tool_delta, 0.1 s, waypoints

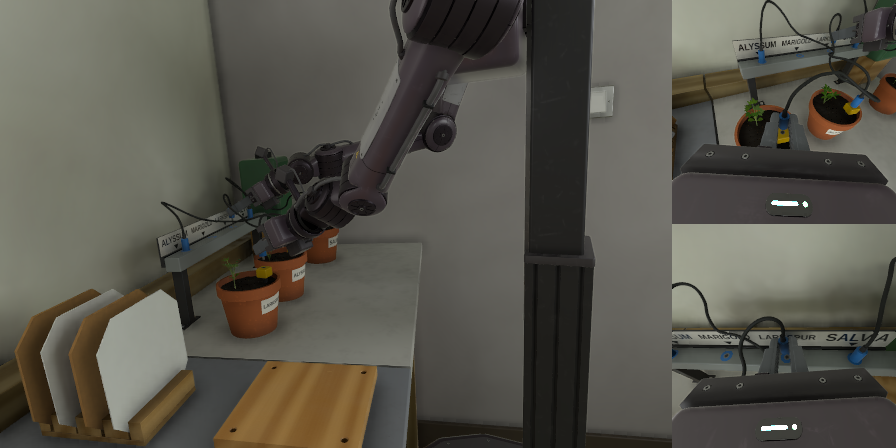R -278 170 1069, -88 45 11, 12 0 99, 14. L -155 201 783, -68 45 58, 65 0 76, 14. Base. Camera 1165, -2 21 98, 100 8 0

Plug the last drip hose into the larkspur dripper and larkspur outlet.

R500501500500500500487 L501500500500500500487 B501500500
